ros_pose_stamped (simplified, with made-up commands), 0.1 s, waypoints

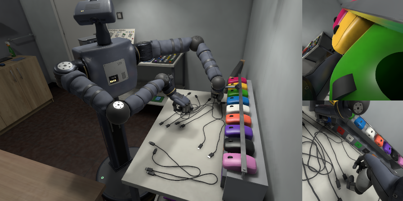R 387 213 82, 0 0 -100, 87 49 0, 12, tips 17 27 106, 18 66 108, 6 43 74, -10 40 66, -21 39 59. L 428 505 27, 2 2 -100, 52 -85 -1, 0, tips 17 -38 106, 19 -51 108, 7 -45 63, -10 -43 56, -22 -41 51. Base. Camera 947 -410 672, -69 51 -51, 63 77 -8
right_pose: {position: {x: 0.3867, y: 0.2133, z: 0.0825}, orientation: {x: -0.505, y: -0.863, z: 0.000, w: 0.002}}
right_gripper: {position: 0.0124}
right_thumb: {thumb_x: 0.0171, thumb_y: 0.0274, thumb_z: 0.1062}
right_index: {index_x: 0.0177, index_y: 0.0663, index_z: 0.1082}
right_middle: {middle_x: 0.0060, middle_y: 0.0434, middle_z: 0.0743}
right_ring: {ring_x: -0.0101, ring_y: 0.0403, ring_z: 0.0662}
right_little: {little_x: -0.0210, little_y: 0.0388, little_z: 0.0593}
left_pose: {position: {x: 0.4283, y: 0.5047, z: 0.0268}, orientation: {x: -0.963, y: -0.270, z: -0.013, w: 0.007}}
left_gripper: {position: 0.0000}
left_thumb: {thumb_x: 0.0174, thumb_y: -0.0380, thumb_z: 0.1062}
left_index: {index_x: 0.0192, index_y: -0.0513, index_z: 0.1077}
left_middle: {middle_x: 0.0068, middle_y: -0.0447, middle_z: 0.0633}
left_ring: {ring_x: -0.0104, ring_y: -0.0427, ring_z: 0.0565}
left_little: {little_x: -0.0218, little_y: -0.0413, little_z: 0.0514}
base: {forward: 0.0000, left: 0.0000, turn_left: 0.000}

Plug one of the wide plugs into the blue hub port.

right_pose: {position: {x: 0.3878, y: 0.2122, z: 0.0827}, orientation: {x: -0.508, y: -0.861, z: -0.003, w: -0.001}}
right_gripper: {position: 0.0121}
right_index: {index_x: 0.0176, index_y: 0.0663, index_z: 0.1082}
right_middle: {middle_x: 0.0060, middle_y: 0.0434, middle_z: 0.0745}
right_ring: {ring_x: -0.0102, ring_y: 0.0404, ring_z: 0.0668}
right_little: {little_x: -0.0207, little_y: 0.0388, little_z: 0.0594}
left_pose: {position: {x: 0.4296, y: 0.5057, z: 0.0271}, orientation: {x: -0.962, y: -0.274, z: -0.014, w: 0.007}}
left_thumb: {thumb_x: 0.0190, thumb_y: -0.0460, thumb_z: 0.1020}
left_index: {index_x: 0.0211, index_y: -0.0435, index_z: 0.1027}
left_middle: {middle_x: 0.0067, middle_y: -0.0446, middle_z: 0.0640}
left_ring: {ring_x: -0.0097, ring_y: -0.0423, ring_z: 0.0563}
left_little: {little_x: -0.0214, little_y: -0.0413, little_z: 0.0514}
base: {forward: 0.0003, left: 0.0000, turn_left: -0.001}
